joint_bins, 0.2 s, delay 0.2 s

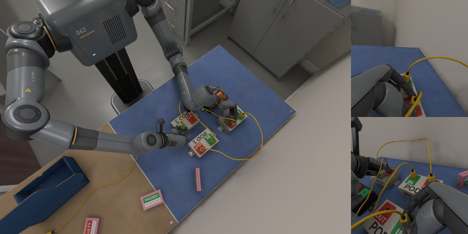R joints 87 45 -117 86 4 15 154, 573 56 65, -40 61 -68, 91 36 -21, 1, tips 14 34 123, 24 57 124, 6 45 63, -14 43 57. L joints 23 13 -18 87 -24 -82 132, 685 270 65, 71 -11 -70, 2 -99 17, 1, tips 14 -35 123, 25 -59 125, 6 -45 63, -14 -43 56. Torso joints 622. Base. Camera 715 -87 800, -27 20 -94, 61 80 -1

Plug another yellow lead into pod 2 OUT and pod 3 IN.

129 128 128 127 128 129 128 8 127 121 130 128 134 130 128 128 128 128 128 128 128 128 128 128 128 128 127 25 127 147 132 130 109 134 128 128 133 128 129 132 128 128 128 128
